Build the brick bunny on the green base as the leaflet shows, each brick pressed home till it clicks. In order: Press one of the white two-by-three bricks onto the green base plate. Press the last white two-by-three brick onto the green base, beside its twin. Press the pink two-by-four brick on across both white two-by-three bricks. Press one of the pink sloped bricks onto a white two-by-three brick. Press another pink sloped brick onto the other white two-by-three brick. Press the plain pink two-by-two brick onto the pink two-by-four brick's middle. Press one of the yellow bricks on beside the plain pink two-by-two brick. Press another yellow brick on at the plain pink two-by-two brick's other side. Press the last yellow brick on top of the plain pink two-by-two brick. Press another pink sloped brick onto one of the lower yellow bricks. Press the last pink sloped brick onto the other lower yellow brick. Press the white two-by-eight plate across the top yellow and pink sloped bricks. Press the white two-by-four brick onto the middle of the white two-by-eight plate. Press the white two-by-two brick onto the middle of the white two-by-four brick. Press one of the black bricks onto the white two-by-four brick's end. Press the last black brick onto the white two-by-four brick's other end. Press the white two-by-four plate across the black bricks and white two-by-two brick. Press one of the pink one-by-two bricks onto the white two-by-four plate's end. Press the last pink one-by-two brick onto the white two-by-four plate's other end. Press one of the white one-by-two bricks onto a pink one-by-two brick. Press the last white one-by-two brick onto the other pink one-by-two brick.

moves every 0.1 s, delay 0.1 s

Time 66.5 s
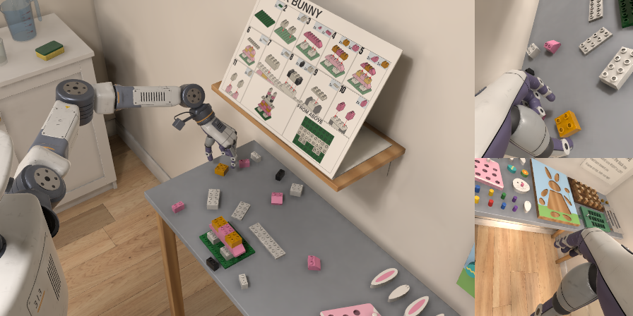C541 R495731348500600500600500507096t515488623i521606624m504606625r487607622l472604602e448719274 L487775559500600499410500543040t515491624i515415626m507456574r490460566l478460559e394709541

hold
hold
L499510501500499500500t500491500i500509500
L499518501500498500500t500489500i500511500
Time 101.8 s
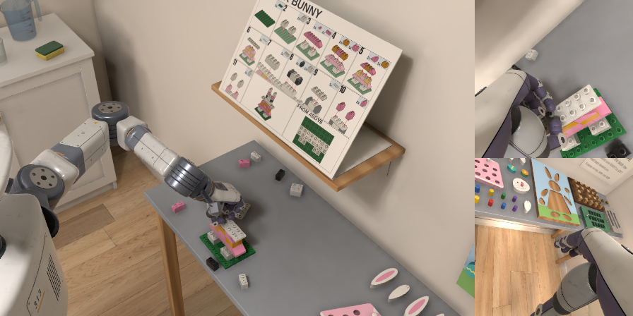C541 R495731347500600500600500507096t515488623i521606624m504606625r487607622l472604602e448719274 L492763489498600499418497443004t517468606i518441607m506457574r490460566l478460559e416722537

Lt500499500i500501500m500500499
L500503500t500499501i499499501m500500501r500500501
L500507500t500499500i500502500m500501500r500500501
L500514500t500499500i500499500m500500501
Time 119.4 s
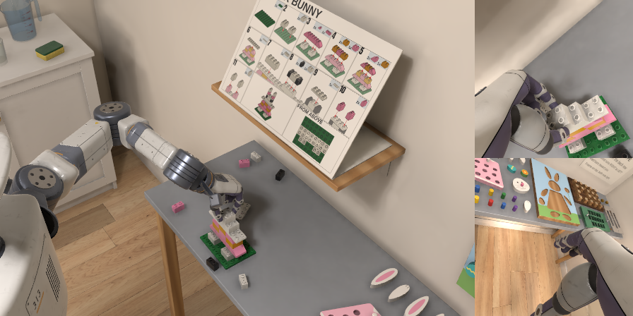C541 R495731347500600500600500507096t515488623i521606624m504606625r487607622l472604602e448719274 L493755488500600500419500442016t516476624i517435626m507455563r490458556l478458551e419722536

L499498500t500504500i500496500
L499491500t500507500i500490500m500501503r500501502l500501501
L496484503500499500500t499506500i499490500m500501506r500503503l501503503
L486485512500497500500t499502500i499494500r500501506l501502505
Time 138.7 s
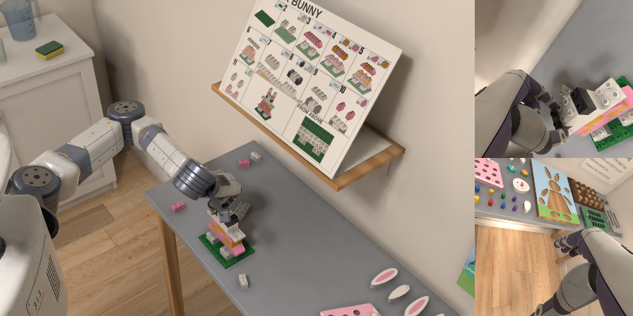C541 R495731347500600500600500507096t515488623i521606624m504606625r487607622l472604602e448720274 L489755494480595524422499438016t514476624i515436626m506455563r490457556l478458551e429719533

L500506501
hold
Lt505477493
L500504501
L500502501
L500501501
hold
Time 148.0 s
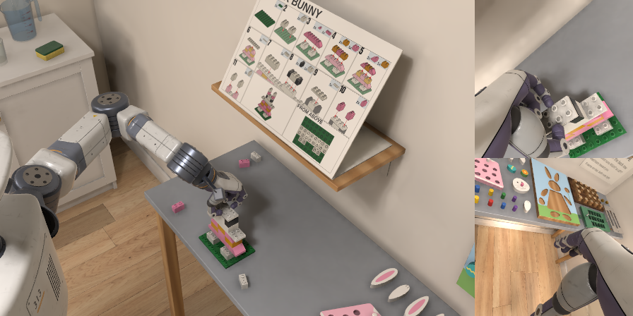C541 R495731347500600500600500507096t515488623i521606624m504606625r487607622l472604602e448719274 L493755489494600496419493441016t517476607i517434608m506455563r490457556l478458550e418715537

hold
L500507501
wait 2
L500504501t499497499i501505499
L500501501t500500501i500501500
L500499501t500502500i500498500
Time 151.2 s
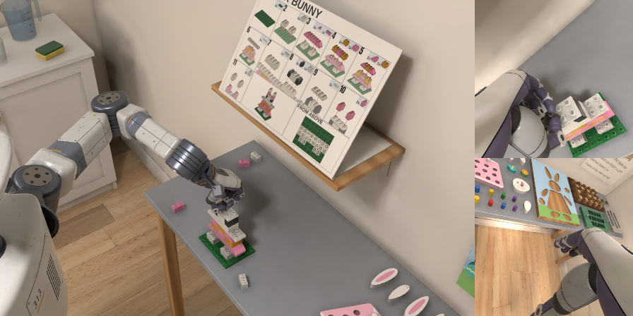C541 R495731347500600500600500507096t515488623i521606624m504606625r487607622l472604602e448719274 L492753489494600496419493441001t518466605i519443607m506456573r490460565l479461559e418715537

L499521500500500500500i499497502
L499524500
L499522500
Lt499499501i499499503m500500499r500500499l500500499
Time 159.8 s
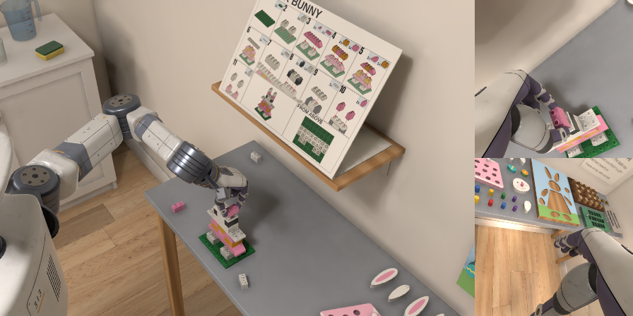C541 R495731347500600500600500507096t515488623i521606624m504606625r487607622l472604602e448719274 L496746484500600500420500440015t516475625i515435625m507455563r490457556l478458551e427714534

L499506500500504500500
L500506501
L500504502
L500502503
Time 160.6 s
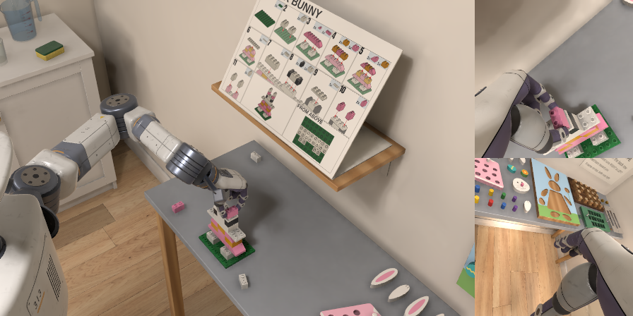C541 R495731347500600500600500507096t515488623i521606624m504606625r487607622l472604602e448719274 L496748484500600500418500443015t515475624i515435625m507455563r490457556l478458551e425715535

hold
L501501502
L499503502
L499507501
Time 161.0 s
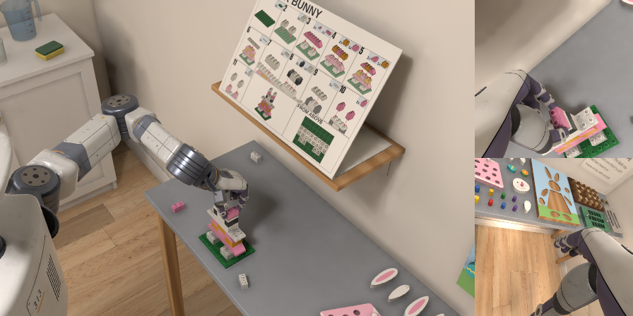C541 R495731347500600500600500507096t515488623i521606624m504606625r487607622l472604602e448719274 L497748484500600500418500443015t515475624i515435625m507455563r490457556l478458551e425715535

L500509500
hold
hold
hold
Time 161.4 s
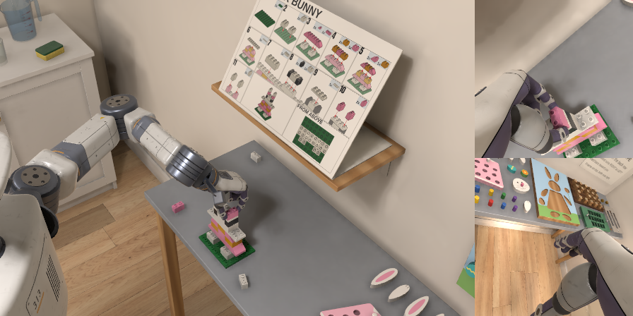C541 R495731347500600500600500507096t515488623i521606624m504606625r487607622l472604602e448719274 L496749484500600500418500443015t515475624i515435625m507455563r490457556l478458551e425715535

L500503500t500482495i503519494
L500501500t500494499i501506499
L500500500t500501500i500499500
L500498500t500503500i500497500
L499493501t500505500i500495500
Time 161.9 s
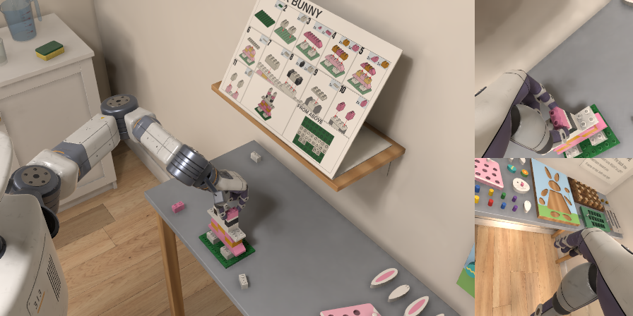C541 R495731347500600500600500507096t515488623i521606624m504606625r487607622l472604602e448719274 L496749484500600500418500443018t515477625i515433626m507455563r490457556l478458551e425715535

L497489504t500516499i500482499m500501505r500502504l500502503
L489498513t500513500m500502507r500501504l500501503
L480512523500499500500i500489500m500501509r500502507l501502506
L473523533t499502500l501501503
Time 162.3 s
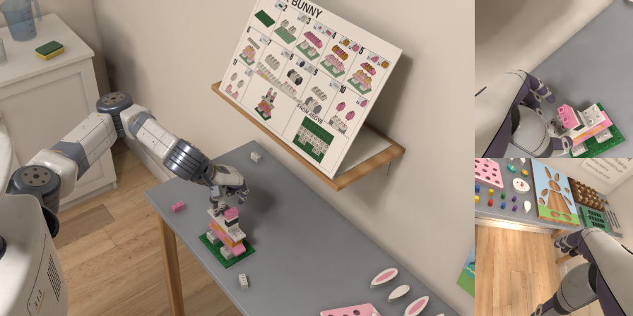C541 R495731347500600500600500507096t515488623i521606624m504606625r487607622l472604602e448719274 L493748487500600500418500443039t515490624i515417625m507457568r490458559l478459553e422714536

L469527537500499500500m499499504r500500504l501502503
L467527538500498500500t500499500r500500502l501501503
L466526536500498500500m500500502r500500502
L464525536500498500500m500500501l500500502
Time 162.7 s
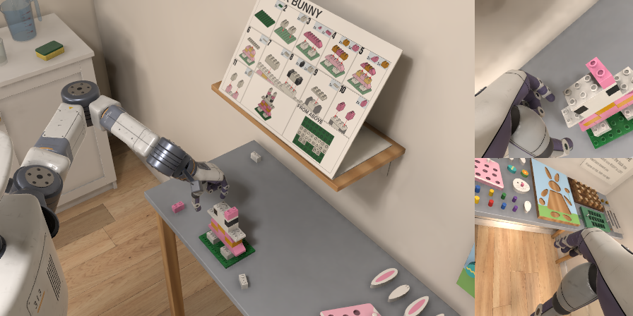C541 R495731348500600500600500507096t515488623i521606624m504606625r487607622l472604602e448719274 L480758502500600500419500441040t515491624i515416626m506456573r490459564l479461558e399710541

L461524534500498500500r500500501
L460524532500498500500e448473491
L462524528500498500500e456477489
L472522521
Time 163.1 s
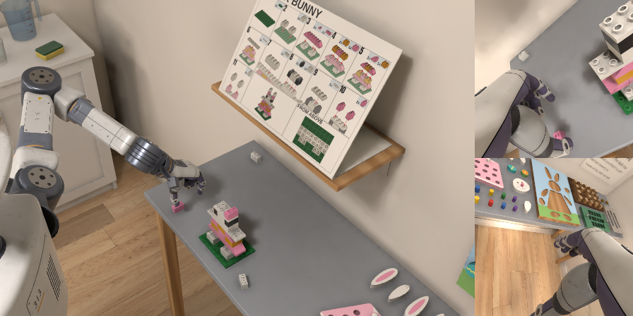C541 R495731347500600500600500507096t515488623i521606624m504606625r487607622l472604602e448719274 L464769516500600500421500439040t515491624i515416626m506457574r490459566l479461559e375698539

L482520513
L492512506
L498504502
hold
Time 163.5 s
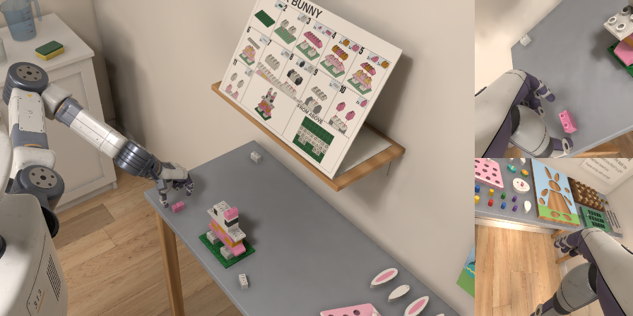C541 R495731347500600500600500507096t515488623i521606624m504606625r487607622l472604602e448719274 L457775521500600500421500439040t515491624i515416626m506456574r490459566l479461559e367694536

hold
L501510500t500489500i500511500
L501519500
L501519500499500499500t500489500i500511500
L501511500t500491500i501513500
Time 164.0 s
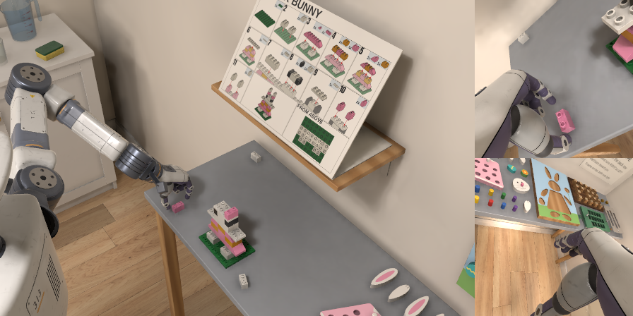C541 R495731347500600500600500507096t515488623i521606624m504606625r487607622l472604602e448719274 L457779521500600500421500438028t515483625i515424626m506457574r490459566l479461559e369695537

L500505500500500500500t500491500i501513500
Lt500490500i500507500
Lt500497499i500506498
Lt501489496i502515495m500500498r500500498l500499499
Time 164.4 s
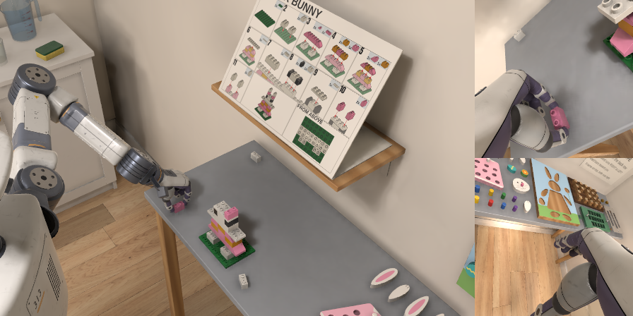C541 R495731347500600500600500507096t515488623i521606624m504606625r487607622l472604602e448719274 L458782521500600500421500439016t515476625i515433627m506457574r490459566l479461559e371696537

Lt502481494i504523492m500500497r500500497l501500497
L500500500t503477493i504523492m500500497
L503493499t502476493m500500497r500500497l501499497
L508484497t503476493m500500497r500500497l501500497
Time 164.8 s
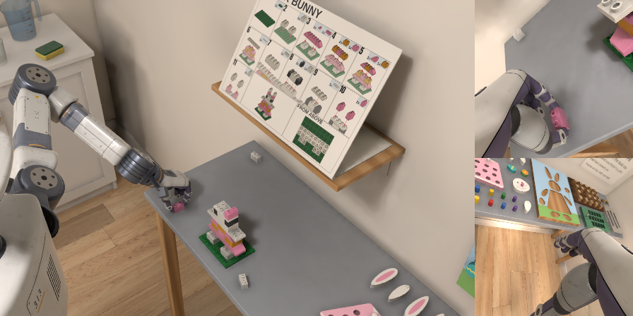C541 R495731347500600500600500507096t515488623i521606624m504606625r487607622l472604602e448719274 L458782521500600500421500439015t515476624i516435625m506456571r490459563l479461557e371696537

L519475491m500500497l500500498
L528470485m500500497r500500497l500500498
L533466481
L532464478500501500500m500500497r500499497l500499498
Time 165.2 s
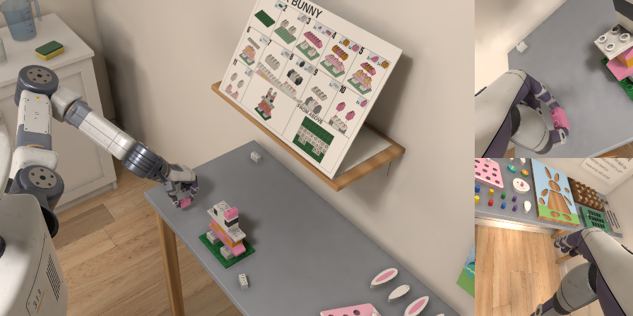C541 R495731347500600500600500507096t515488623i521606624m504606625r487607622l472604602e448719274 L464773517500600500421500439015t515476624i517435626m506456568r490459560l479461554e374698539

L528462475
L525462473m500500497
L524463471m500499498r499499499l500499499
L525465470500501500500
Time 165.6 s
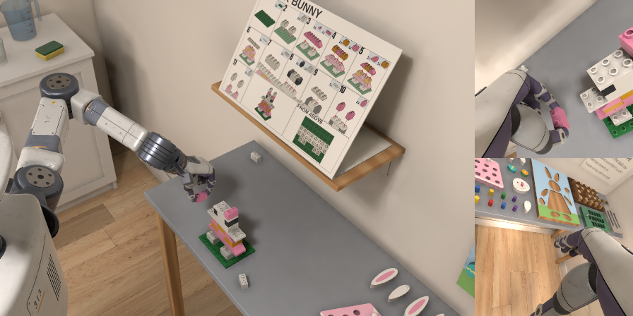C541 R495731347500600500600500507096t515488623i521606624m504606625r487607622l472604602e448719274 L477758508500600500421500439015t515476624i517435626m506456565r491459557l479460552e388705541

L525470471
L524477474t504477493m500499499r500499499l500499499e549507492
L516490482e534504492
L508501491
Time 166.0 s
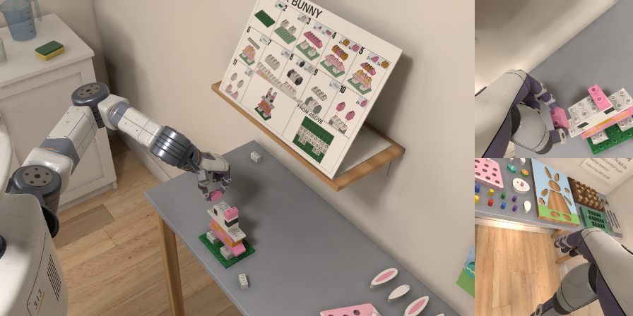C541 R495731347500600500600500507096t515488623i521606624m504606625r487607622l472604602e448719274 L487745496500600500420500440016t515476624i517435626m506455563r490458557l478459551e409711540

L502505497
L501503500500501500500
hold
hold
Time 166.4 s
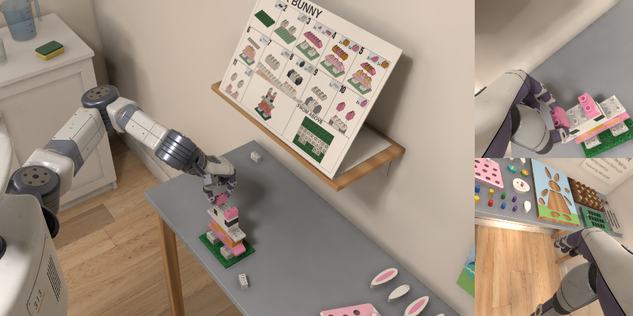C541 R495731348500600500600500507096t515488623i521606624m504606625r487607622l472604602e449720274 L489745493500600500420500440016t516475624i517435626m506454563r490457556l478458551e413712539

hold
L499502500501499500500
L499504500502498500500
L500506500
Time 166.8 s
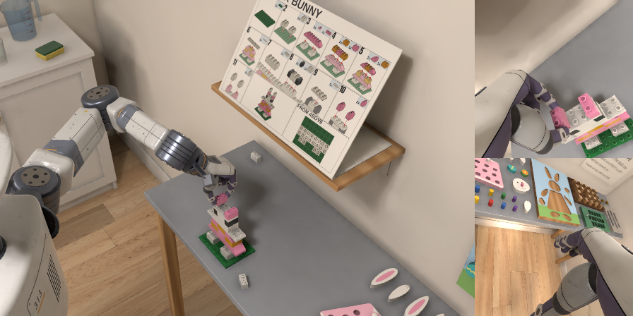C541 R495731347500600500600500507096t515488623i521606624m504606625r487607622l472604602e449720274 L489746494500600500420500440016t516475624i517435626m506454563r490457556l478458551e413712539

L500506501
L500504502
L500501502
L499500501
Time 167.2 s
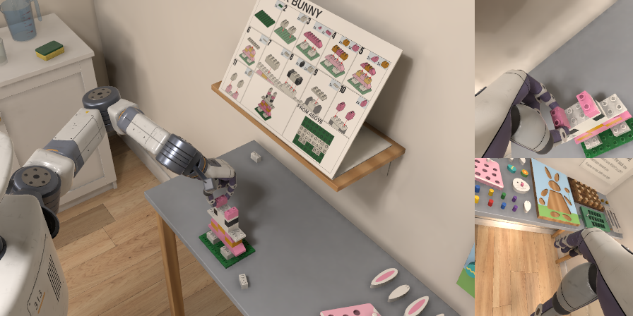C541 R495731347500600500600500507096t515488623i521606624m504606625r487607622l472604602e449720274 L489748494500600502421501439016t516476624i517435626m506454563r490457556l478458551e413712539

L498500498
L500500497
L503500498
L503501501
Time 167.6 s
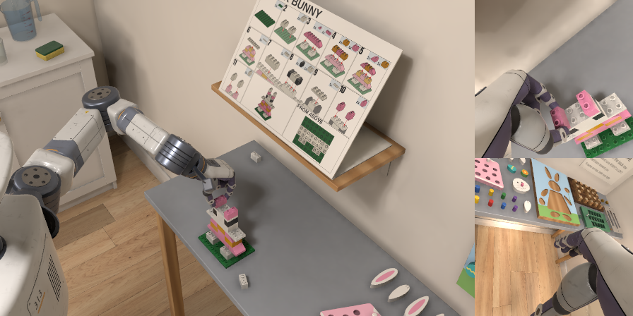C541 R495731347500600500600500507096t515488623i521606624m504606625r487607622l472604602e449720274 L489748494500600502421501439016t516475624i517435626m506454563r490457556l478458551e413712539

L500502502
L499505502
L499509501
L499508500
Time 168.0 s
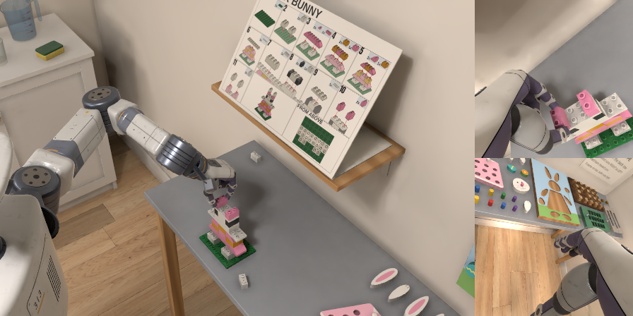C541 R495731347500600500600500507096t515488623i521606624m504606625r487607622l472604602e448720274 L489748494500600502421501439016t516475624i517435626m506454563r490457556l478458551e413713539

hold
hold
L500503500t501483496i501518495
L500501500t500494499i500506499
L500500500t500501500i500499500
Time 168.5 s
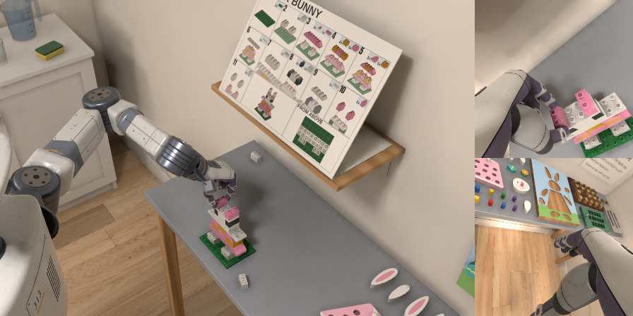C541 R495731347500600500600500507096t515488623i521606624m504606625r487607622l472604602e448720274 L489749493500600502421501439016t516475624i516434626m506454562r490457556l478458551e413713539

L499498501t501503500i501497500
L499492501t501505500i501495500
L498486504t499509500i500490499m500501505r500500503l500502504
L494487515t499505500i499492499m500501506r500501504l500501503
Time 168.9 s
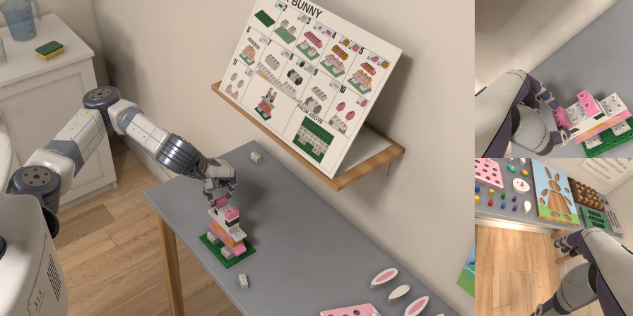C541 R495731348500600500600500507096t515488623i521606624m504606625r487607622l472604602e449720274 L489747494500600502421501439022t517479624i517430626m506455563r490457556l478458551e413712539

L490495529t499502500i499495500m500500506r500502507l501502506
L488508539t499499500i499499500m500500506r500501504l500500503
L488521542499499500500m500501505r500499503l500500503
L493532539m500501504r500500502l500500502
